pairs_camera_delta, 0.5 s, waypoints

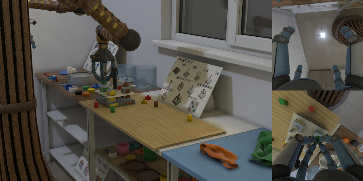R -193 -71 2425, 0 97 25, -25 -24 94, 23, tips 0 -21 179, 21 0 179, 0 22 179, -22 1 179. L -772 -300 2698, 0 97 25, 94 8 -32, 195, tips 0 110 179, 110 0 179, 0 -110 179, -110 0 179. Base. Camera 698, 0 -97 -25

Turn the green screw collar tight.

R: position x=+0 y=-4 z=-1 rotation rx=-0.1 ry=-25.2 rz=-6.7 grip=+1 thumb thumb_x=+0 thumb_y=-1 thumb_z=+1 index index_x=+1 index_y=+1 index_z=+0 middle middle_x=+0 middle_y=+0 middle_z=+1 ring ring_x=+0 ring_y=+0 ring_z=+0 | L: position x=+0 y=+0 z=+0 | base forward=+0 left=+0 turn_left=+0.0
